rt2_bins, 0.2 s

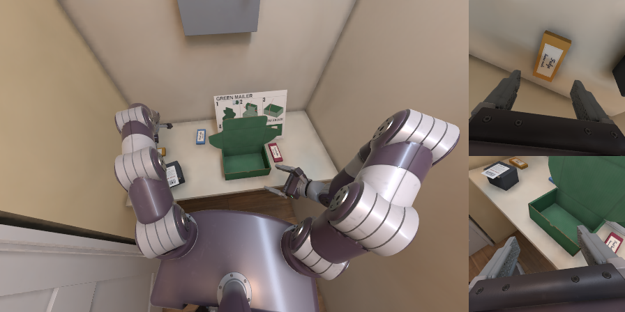R 321 -127 1066, 47 70 -54, 88 -41 23, 94. L 517 515 964, 0 36 -93, -89 -42 -16, 82. Base. Camera 13 8 1692, 54 5 -84, 10 -100 0

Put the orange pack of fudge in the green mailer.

0 128 128 128 128 128 128 0 131 145 119 129 153 113 33 128 128 128
